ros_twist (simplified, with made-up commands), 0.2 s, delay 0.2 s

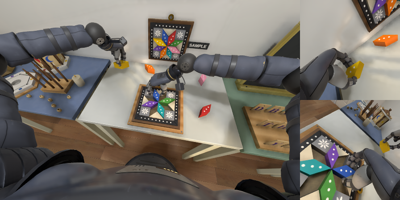R 472 27 45, 1 1 -100, 3 100 2, 39, tips 15 19 124, 24 72 126, 6 73 126, -10 42 56, -22 42 51. L 631 256 105, 0 0 -100, -100 9 -1, 30, tips 14 -23 124, 24 -68 125, 6 -68 125, -10 -41 57, -22 -42 52. Base. Camera 121 11 492, 56 8 -83, 14 -99 0

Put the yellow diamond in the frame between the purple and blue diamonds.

right_twist: {linear: {x: -0.007, y: -0.037, z: 0.131}, angular: {x: -0.02, y: 0.00, z: -0.02}}
right_gripper: {position: 0.051}
right_thumb: {thumb_x: 0.000, thumb_y: 0.000, thumb_z: 0.000}
right_index: {index_x: 0.000, index_y: 0.000, index_z: 0.000}
right_middle: {middle_x: 0.000, middle_y: 0.000, middle_z: 0.000}
right_ring: {ring_x: 0.000, ring_y: 0.000, ring_z: 0.009}
right_little: {little_x: 0.002, little_y: -0.004, little_z: 0.009}
left_twist: {linear: {x: -0.156, y: -0.169, z: 0.015}, angular: {x: 0.00, y: 0.01, z: -0.55}}
left_gripper: {position: 0.015}
left_thumb: {thumb_x: 0.000, thumb_y: 0.000, thumb_z: 0.000}
left_index: {index_x: 0.000, index_y: 0.000, index_z: 0.000}
left_middle: {middle_x: 0.000, middle_y: 0.000, middle_z: 0.000}
left_ring: {ring_x: 0.002, ring_y: -0.008, ring_z: -0.004}
left_little: {little_x: 0.000, little_y: 0.000, little_z: 0.000}
cmd_vel: {linear: {x: 0.000, y: 0.000}, angular: {z: 0.00}}
